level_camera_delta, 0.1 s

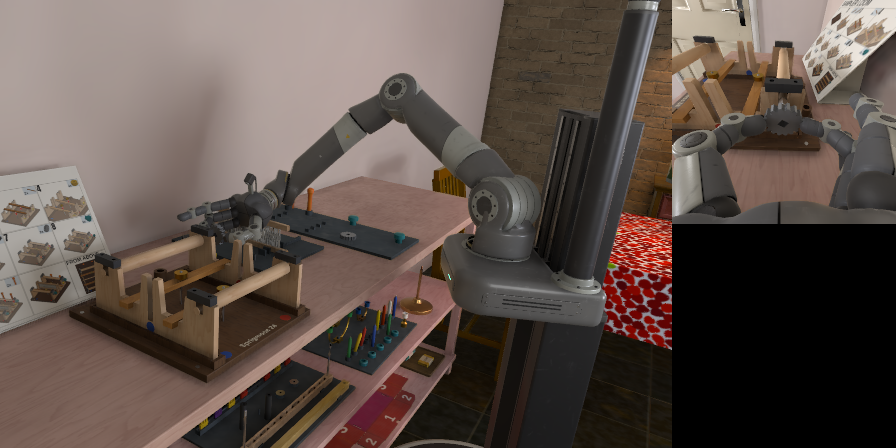R -247 435 1202, -50 26 -82, -85 -1 52, 41, tips 0 -34 158, 30 94 176, 0 30 161, -30 94 177. Base. Camera 543, 3 30 95, 100 -9 0

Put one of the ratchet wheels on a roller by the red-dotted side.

R499499496500499499485t500506498i500501500m500491497r500500500 B500500500
